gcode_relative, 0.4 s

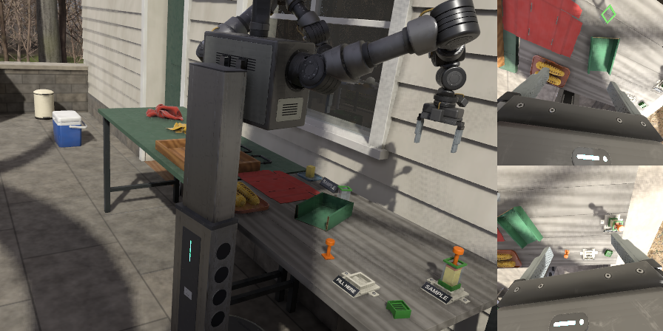R 371 -514 405, 0 0 -100, 0 -100 0, 110. L 388 -7 419, 0 0 -100, 0 -100 0, 110. Base. Camera -997 -1104 724, 66 69 -31, 74 -67 9

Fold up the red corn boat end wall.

T1 G91 G1 X-0.7 Y-0.4 Z-0.6
T2 G91 G1 X-0.1 Y-1.2 Z0.0
M100 (base) 15.5 0.5 3.7
